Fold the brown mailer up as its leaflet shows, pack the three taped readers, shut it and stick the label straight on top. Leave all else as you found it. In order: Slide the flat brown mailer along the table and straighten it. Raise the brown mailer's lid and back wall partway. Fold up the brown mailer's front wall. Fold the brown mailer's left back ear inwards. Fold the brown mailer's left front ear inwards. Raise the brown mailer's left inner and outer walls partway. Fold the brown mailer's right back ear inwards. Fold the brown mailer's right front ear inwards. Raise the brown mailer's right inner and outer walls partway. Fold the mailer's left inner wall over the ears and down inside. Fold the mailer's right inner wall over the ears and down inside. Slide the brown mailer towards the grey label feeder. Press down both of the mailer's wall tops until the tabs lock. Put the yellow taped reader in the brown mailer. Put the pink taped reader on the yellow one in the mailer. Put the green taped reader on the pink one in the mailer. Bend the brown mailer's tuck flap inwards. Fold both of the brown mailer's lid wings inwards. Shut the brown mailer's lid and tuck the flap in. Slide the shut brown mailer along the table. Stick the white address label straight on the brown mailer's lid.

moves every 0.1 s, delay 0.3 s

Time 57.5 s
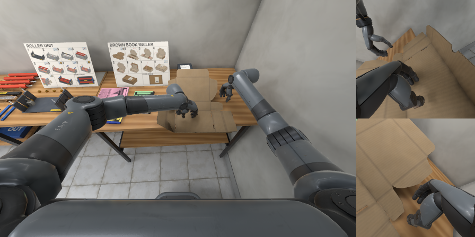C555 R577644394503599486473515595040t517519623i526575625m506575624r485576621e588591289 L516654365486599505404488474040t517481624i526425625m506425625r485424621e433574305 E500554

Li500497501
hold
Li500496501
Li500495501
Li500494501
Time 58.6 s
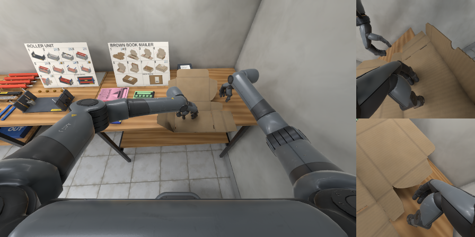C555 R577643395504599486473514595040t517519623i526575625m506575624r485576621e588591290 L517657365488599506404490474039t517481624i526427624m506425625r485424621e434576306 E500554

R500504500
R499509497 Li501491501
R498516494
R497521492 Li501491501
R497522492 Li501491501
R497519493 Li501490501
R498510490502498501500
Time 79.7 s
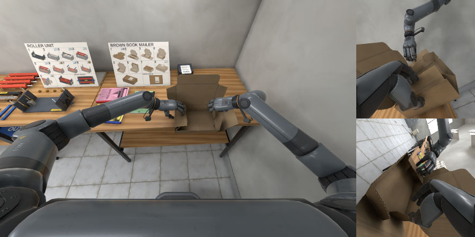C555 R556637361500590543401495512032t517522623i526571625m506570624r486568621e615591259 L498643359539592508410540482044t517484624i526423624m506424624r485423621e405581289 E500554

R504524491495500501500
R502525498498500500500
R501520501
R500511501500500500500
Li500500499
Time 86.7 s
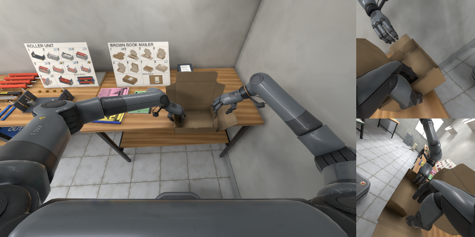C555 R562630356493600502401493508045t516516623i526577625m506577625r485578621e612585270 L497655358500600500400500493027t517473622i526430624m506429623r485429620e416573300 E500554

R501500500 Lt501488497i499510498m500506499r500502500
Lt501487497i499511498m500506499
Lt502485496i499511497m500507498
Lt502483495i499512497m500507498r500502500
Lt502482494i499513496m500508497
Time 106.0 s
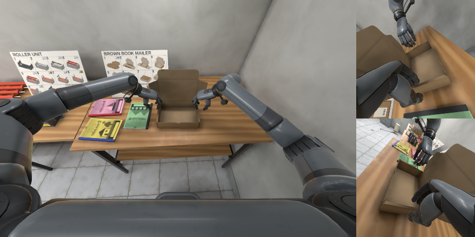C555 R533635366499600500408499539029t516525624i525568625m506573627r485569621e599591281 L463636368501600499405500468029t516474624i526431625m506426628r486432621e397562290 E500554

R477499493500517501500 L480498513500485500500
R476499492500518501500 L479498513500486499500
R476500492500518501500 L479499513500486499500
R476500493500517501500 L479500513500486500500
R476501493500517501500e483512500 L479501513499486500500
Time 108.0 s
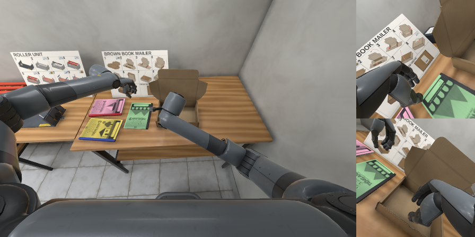C555 R491632353496600502498498600027t516525624i525568625m506569625r485569621e566610278 L428632390504600497467499406026t516474624i525432624m506432624r486432621e393556288 E500554

hold
Lt502499500i500498501
Lt523489498i501485501m500491503r500497501
Lt545470488i504456494m500473504r498479503
Lt549452472i507436478m500442496r496459499
Lt528442459i506443472m500432481r494435481
Lt500448460i503471481m500446475r495449479
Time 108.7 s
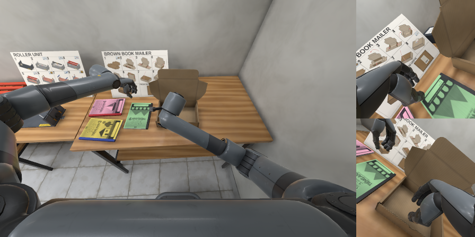C555 R491632354496600502498498600027t516525624i525568625m506569625r485569621e566610278 L428632390504600497467499406028t529470624i526423626m506427626r485430621e393556288 E500554

Lt487468476i501491492m500472480r497467479
Lt489487491i500498498m500491491
Lt495501504i500504504m500514511r500501500
Lt494510512i498513511m500564521r504542520
Lt487516516i498519515m500602492r508590505
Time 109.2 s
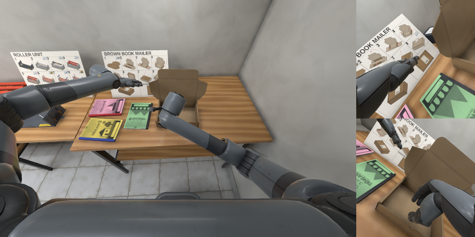C555 R491632354496600502498498600027t516525624i525568625m506569625r485569621e566610278 L428632390504600497467499406028t563400576i533362601m506351605r479360602e393556288 E500554

Lt477518513i498522514m500590449r508596461
Lt480514508i498514509r504562442
Lt488508503i499508504
Lt496505502i499505503
Lt498502501m500499495r500499494
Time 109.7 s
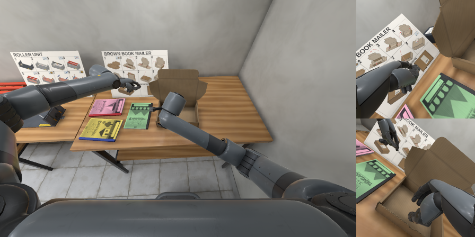C555 R491632354496600502498498600027t516525624i525568625m506569625r485569621e566610278 L428632390504600497467499406000t544416593i530383617m506458587r487458591e393556288 E500554

Rt502501500i500502500 Lm500499496r500499496
Rt522508499i501515501m500509503r500503501
Rt545529489i504542495m500532504r499515503 Lt500500499
Rt550548473i506562480m500563493r496543498
Rt529560459i506554475m500571475r494559486
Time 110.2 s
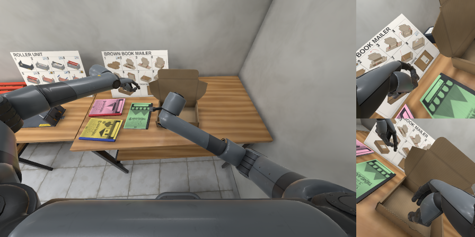C555 R491632354496600502498498600027t518526624i526569625m506569625r485569621e566610278 L428632390504600497467499406000t535423595i530390621m506459565r487463560e393556288 E500554

Rt501553460m500550474r495554478
Rt485535474
Rt491513491i500504497m500506495
Rt494500503i500496504m500484512r500498501
Rt494491511i499489510m500435522r504458518
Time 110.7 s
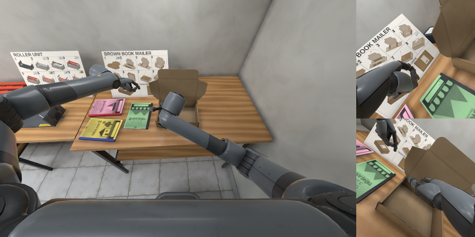C555 R491632354496600502498498600033t569593580i533637602m506648606r479633608e566610278 L428632390504600497467499406000t535422594i530390621m506460565r487463559e393556288 E500554

Rt486484516i497478517m500397491r508411501
Rt478482513i498481513m500411449r508406458
Rt480485509r504441440
Rt488491503i499490505m500490467r500484454
Rt496495503
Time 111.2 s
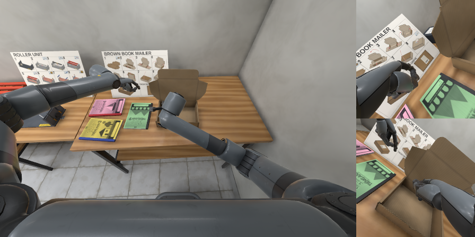C555 R491632354496600502498498600000t553590589i531624614m506565616r485573617e566610278 L428632390504600497467499406000t535422594i530390621m506460565r487463559e393556288 E500554

Rt498498501m500500495
B499500502
B498500511
B496500526
R499499499 L498499499 B494500542
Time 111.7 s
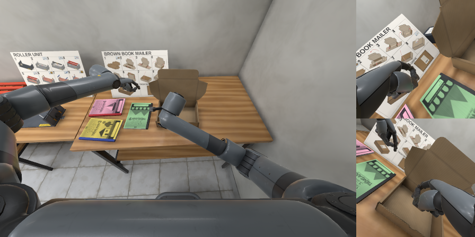C555 R491632354496600502498498600000t536578595i530610621m506540567r487537560e566610278 L428632390504600497467499406000t535422594i530390621m506460565r487463559e393556288 E500554

R497499498 L496499498 B491500554
L496499498500499499500 B489499563
B488499569
R500499499 B488499573
R500500500 B488499572
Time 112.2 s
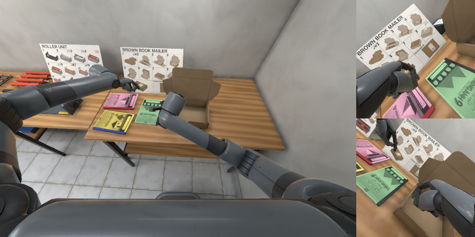C555 R491632353496600502498498600000t535578595i530610621m506540565r487537560e567610277 L427632390504600497467498406000t535422594i530390621m506459565r487463559e395556290 E500554

B489499570
B490499564
B491499556
L501500500 B492499544
R502500500 B494500530
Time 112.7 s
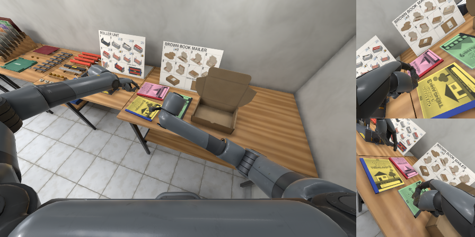C555 R490632353496600502498498600000t535578595i530610621m506540565r487537560e567610277 L427632390505600497468499405000t535422594i530390621m506460565r487463559e395556291 E500554

L503500501 B497500515
R503500501 L504500502
hold
hold
R500500499
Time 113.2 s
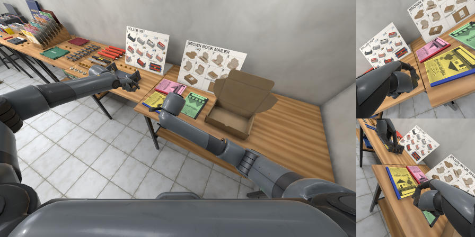C555 R491632354496600502498497600000t535578595i530610621m506540565r487537560e566610279 L428632391505600497468499405000t535423594i530390621m506460565r487463559e394556288 E500554

hold
hold
L500500500
hold
hold
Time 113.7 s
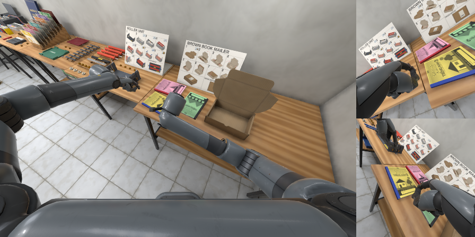C555 R491632353496600502498498600000t535578595i530610621m506540565r487537560e566610279 L428632391505600497468499405000t535423594i530390621m506460565r487463559e394556288 E500554

hold
R500511500 L500511499
R500524501 L500524499
R500538501 L500538499
R499545500 L500544500
R499542500 L500543499
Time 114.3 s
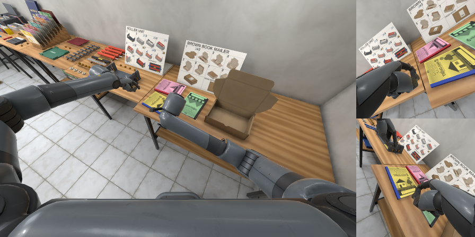C555 R491634354496600502498498600000t535578595i530610621m506540565r487537560e566611278 L428633391505600497468499405000t535423594i530390621m506460565r487463559e394557288 E500554

R499535500 L501535499
R498529500e499501498 L502528498
R497524501 L503524497
R494513505 L506515496
R490505506i500501499 L510506494i500499499e499499500
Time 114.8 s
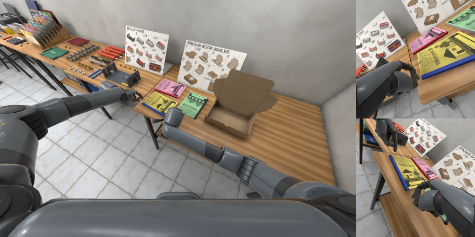C555 R490655354496600502498498600000t535578595i530610621m506540565r487537560e566614273 L428654390505600497468498405000t535423594i530390621m506460565r487463559e399568290 E500554

R491504506i500499500 L510505493
R491504506 L511504494i500503501
R492504504i500503499 Li499505502
R493505502497497500500
R493505501 Li499507503
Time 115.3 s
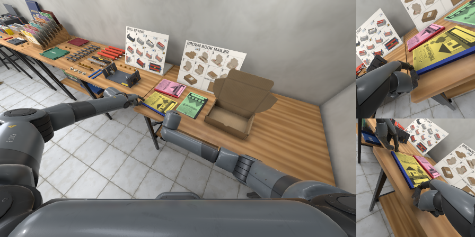C555 R488660357496600504499496600000t535578595i529607622m506540565r487537560e562613275 L429660389505600498470500405000t535423594i530385619m506460565r487463559e400571291 E500554

Li499508503
Ri501508497 L510503496
R493502501497496501500e501496505 L510500496498505499500i499509503
R494497501498496502500i501509497e505495507 L510495496498505497500i499509503
R494488501499496503500i501510496e506495506 L510486497498506496500i499509503
R494477500500496504500i501512496 L509476496497506497500i499508503
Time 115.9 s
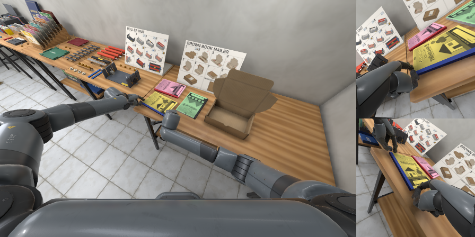C555 R487660357496600505501495600000t535578595i529604623m506540565r487537560e561613275 L430660389505600498472499404000t535423594i530385618m506460565r487463559e400571290 E500554

R494468500501496504500i501512496 L509469495497505497500i499509503
R495464500502497503500i501513495 L510465495498504496500i499509503
R494459501502497504500i502515495 L509462496498504496500i499508503
R495457501502497504500i502518494 L509459497497505496500i499505502
R497455501503496504500i502520493e507494508 L511457495497504495500
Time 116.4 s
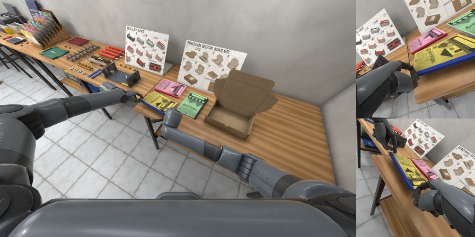C555 R487653356491599505500494600000t535578595i529601623m506540565r487537560e565612275 L430652388509599494471497404000t535423594i529391620m506460565r487463559e397565289 E500554

R499455500504494504500i502518492e510493508 L513456491498503495500i500503501
R506458497503491504500i502519491e516494505 L516460482498499496500i500503501
R513462496503487503500i502520491 L520465473499496496500i500502501
R520469495503484502500i502521491 L525472463499493496500
R525475494503481502500i502521490 L530478457500490497500i500503501
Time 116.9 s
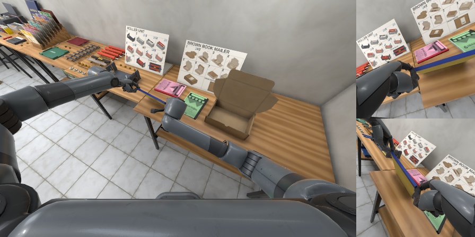C555 R488633356486599509499491600000t535578595i529602624m506540565r487537560e569610277 L430630387516598491473496404000t535422594i529393621m506460565r487463559e392555286 E500554

R527481494502480501500i502522489 L533486454501489498500
R526484494502479501500i502521489 L535490454502489497500e488492477
R524486495503479501500i502521489 L536491455501489497500
R522488495503479501500 L537492455501489498500i499507503
R521489495502479501500 L539491456502490498500
